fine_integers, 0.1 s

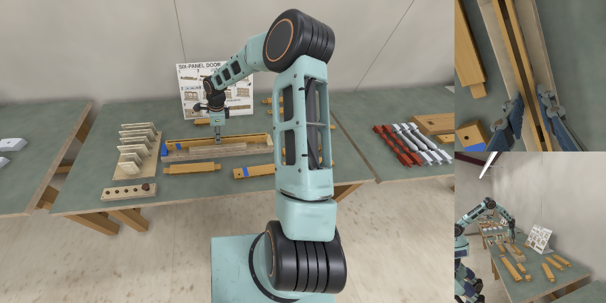R 560 133 101, 1 2 -100, 100 4 1, 22. Base. Camera -5 129 726, 61 -5 -79, -8 -100 0
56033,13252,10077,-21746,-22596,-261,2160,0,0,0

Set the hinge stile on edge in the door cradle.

56025,13153,9677,-21759,-22596,-242,957,0,-6,-2
